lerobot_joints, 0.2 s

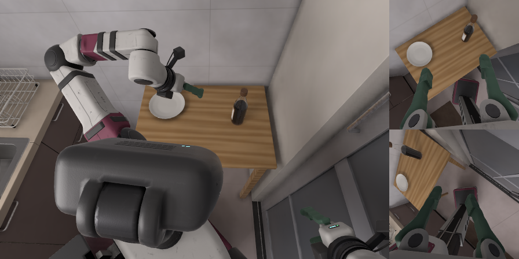R joints 19 118 137 -60 56 74, 293 -208 388, 34 30 -89, -38 -82 -42, 53. L joints 33 108 134 -83 82 78, 338 295 409, 55 7 -83, 39 -90 18, 100. Torso joints 775. Camera 78 -76 919, 31 40 -86, 74 -67 -5
{"right_j1.pos": 18.6, "right_j2.pos": 117.6, "right_j3.pos": 137.4, "right_j4.pos": -60.0, "right_j5.pos": 55.7, "right_j6.pos": 74.1, "right_grip.pos": 53, "left_j1.pos": 32.7, "left_j2.pos": 107.9, "left_j3.pos": 133.9, "left_j4.pos": -82.8, "left_j5.pos": 81.9, "left_j6.pos": 77.9, "left_grip.pos": 100, "t1.pos": 774.8}

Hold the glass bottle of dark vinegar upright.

{"right_j1.pos": 8.3, "right_j2.pos": 113.5, "right_j3.pos": 140.3, "right_j4.pos": -66.8, "right_j5.pos": 43.2, "right_j6.pos": 77.2, "right_grip.pos": 53, "left_j1.pos": 19.0, "left_j2.pos": 109.2, "left_j3.pos": 131.0, "left_j4.pos": -87.8, "left_j5.pos": 66.4, "left_j6.pos": 66.9, "left_grip.pos": 100, "t1.pos": 774.4}
